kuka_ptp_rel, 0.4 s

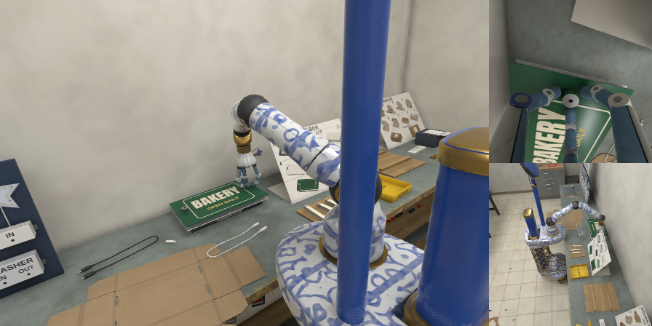R joints -17 59 -41 71 38 64 170, 639 -42 78, 0 0 -100, -96 27 0, 36, tips 0 -26 147, 23 13 146, -23 14 146. Torso joints 585. Base. Camera -303 475 594, 82 -45 -36, -51 -85 -10

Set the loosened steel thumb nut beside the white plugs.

PTP_REL {A1 0.00, A2 -0.03, A3 0.01, A4 0.05, A5 0.06, A6 -0.04, A7 0.34}
GRIP(28.0)
SET_thumb({thumb_x 0.0, thumb_y 5.1, thumb_z 0.0})
SET_index({index_x -4.1, index_y -2.0, index_z 0.1})
SET_middle({middle_x 3.9, middle_y -2.9, middle_z 0.0})
